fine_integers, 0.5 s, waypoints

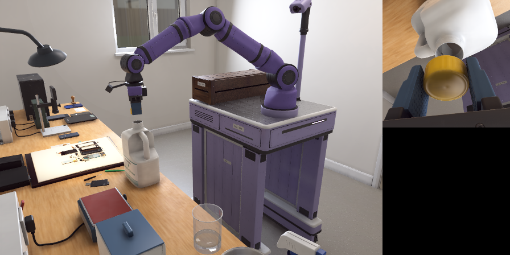R 132 -829 321, 0 0 -100, -95 31 0, 46. Camera 1232 -1251 634, -80 50 -32, 54 84 -2
13204,-82857,32103,-18418,25386,12,4621

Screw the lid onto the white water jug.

12901,-82496,28750,-18405,25388,24,3676
